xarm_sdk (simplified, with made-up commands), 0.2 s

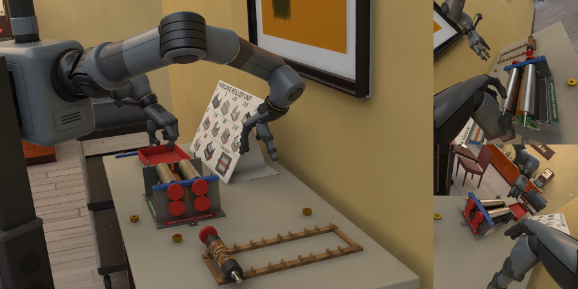R 417 -439 189, 1 -1 -100, 18 98 -1, 96, tips 17 -13 122, 29 103 125, 6 107 124, -13 39 69. L 398 -90 158, 0 -2 -100, -8 100 -2, 20, tips 17 -21 107, 26 -72 109, 6 -44 74, -13 -40 67. Base. Camera -698 -1267 666, 72 63 -31, 64 -77 -8
right.set_servo_cartesian([416.7, -439.3, 189.3, -179.5, 0.4, 169.5])
right.set_gripper_position(850)
right.move_thumb(16.6, -12.8, 121.8)
right.move_index(28.7, 102.5, 124.6)
right.move_middle(5.6, 107.1, 124.3)
right.move_ring(-13.0, 39.4, 68.8)
left.set_servo_cartesian([397.8, -90.2, 158.4, -178.7, 0.0, -175.2])
left.set_gripper_position(179)
left.move_thumb(16.7, -21.1, 107.2)
left.move_index(26.2, -71.6, 108.6)
left.move_middle(5.6, -44.1, 74.5)
left.move_ring(-13.1, -40.2, 66.5)
base.move(0.0, 0.0, 0.0)

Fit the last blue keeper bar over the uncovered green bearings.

right.set_servo_cartesian([416.8, -439.3, 190.2, -179.5, 0.4, 169.5])
right.move_thumb(16.7, -7.9, 122.8)
right.move_index(28.7, 103.2, 123.9)
right.move_middle(5.6, 104.6, 124.3)
right.move_ring(-12.9, 39.8, 67.2)
left.set_servo_cartesian([398.0, -89.6, 158.4, -178.7, 0.0, -174.9])
left.move_thumb(16.8, -21.1, 107.2)
left.move_index(26.5, -71.7, 108.5)
left.move_middle(5.6, -44.1, 74.6)
left.move_ring(-13.2, -40.6, 66.3)
